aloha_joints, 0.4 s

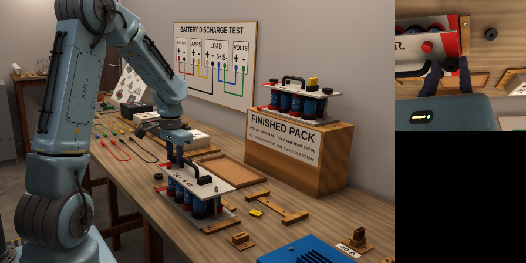R joints -38 15 -12 120 -10 53 2, 412 188 103, 0 0 -100, -14 99 0, 36. Torso joints 451. Camera -21 -648 467, 51 81 -29, 85 -53 0
[-0.662, 0.263, -0.201, 2.092, -0.170, 0.919, 0.032, 0.50, 0.451]

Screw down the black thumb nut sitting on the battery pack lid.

[-0.511, 0.232, -0.028, 2.133, -0.224, 0.900, -0.758, 0.50, 0.451]
